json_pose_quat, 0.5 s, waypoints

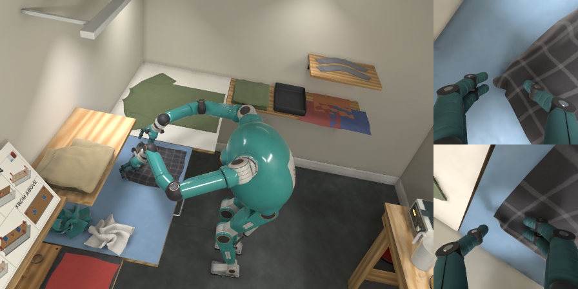R 671 -126 838, 52 0 -86, -61 71 -36, 59, tips 0 -39 145, 12 38 146, -12 37 147. L 672 139 840, 52 -1 -85, -61 -70 -37, 60, tips 0 40 145, 12 -38 147, -12 -37 147. Base. Camera 168 1560 2351, 3 -77 -64, -98 -14 13
{"right": {"position": [0.671, -0.126, 0.838], "rotation": [0.248, -0.370, 0.890, -0.101], "gripper": 0.059, "thumb": [0.000, -0.039, 0.145], "index": [0.012, 0.038, 0.146], "middle": [-0.012, 0.037, 0.147]}, "left": {"position": [0.672, 0.139, 0.840], "rotation": [0.102, -0.888, 0.373, -0.251], "gripper": 0.060, "thumb": [0.000, 0.040, 0.145], "index": [0.012, -0.038, 0.147], "middle": [-0.012, -0.037, 0.147]}, "base": [0.000, 0.000, 0.000]}

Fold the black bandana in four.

{"right": {"position": [0.671, -0.127, 0.843], "rotation": [0.244, -0.370, 0.891, -0.100], "gripper": 0.060, "thumb": [0.000, -0.038, 0.145], "middle": [-0.012, 0.038, 0.146]}, "left": {"position": [0.672, 0.140, 0.845], "rotation": [0.100, -0.889, 0.373, -0.247], "gripper": 0.061, "thumb": [0.000, 0.040, 0.146], "index": [0.012, -0.039, 0.147], "middle": [-0.012, -0.038, 0.147]}}
